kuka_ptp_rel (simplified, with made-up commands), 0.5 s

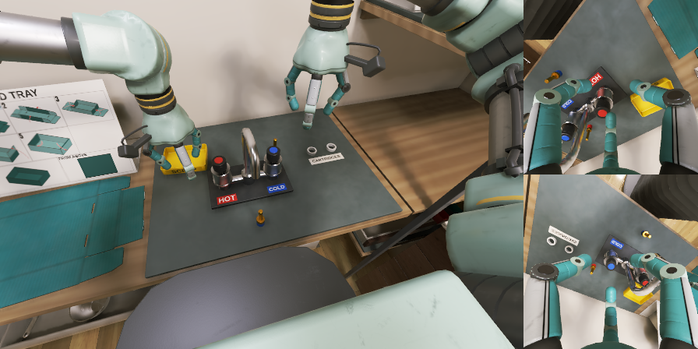R joints 110 43 -80 107 -120 138 107, 433 -209 1194, -1 0 -100, 0 100 0, 62, tips 0 -39 146, 34 20 147, -34 20 147. L joints 119 22 -112 105 140 -88 0, 454 75 1089, -1 1 -100, 18 98 1, 62, tips 0 39 146, 34 -19 146, -34 -19 146. Torso joints 412. Base. Head -14 51. Camera 101 -20 1441, 61 -16 -78, -25 -97 0

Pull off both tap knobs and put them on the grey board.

R: PTP_REL {A1 -10.96, A2 -7.78, A3 -2.23, A4 -9.33, A5 -5.68, A6 -10.27, A7 2.14}
R: GRIP(62.5)
L: PTP_REL {A1 -4.38, A2 -9.99, A3 -0.90, A4 -16.28, A5 1.68, A6 -0.70, A7 1.53}
L: GRIP(62.4)
